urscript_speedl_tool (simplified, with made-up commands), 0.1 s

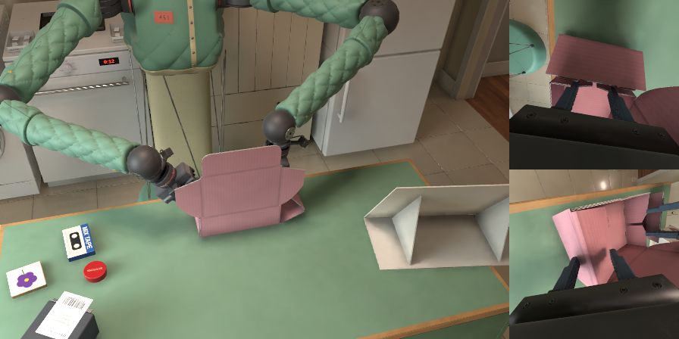R -130 1010 1032, 62 76 16, 74 -64 19, 56. L 84 1006 1093, -1 100 -1, 21 0 -98, 53. Base. Camera 1092, 2 66 75, 100 -3 0

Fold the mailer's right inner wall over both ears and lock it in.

right: speedl(in_tool([-0.003, -0.013, 0.033, 0.66, 0.00, 0.01]), a=5)
right: rq_move(131)
left: speedl(in_tool([-0.007, 0.000, -0.001, 0.00, 0.00, 0.00]), a=5)
left: rq_move(129)
set_base([0.001, 0.000, 0.01])
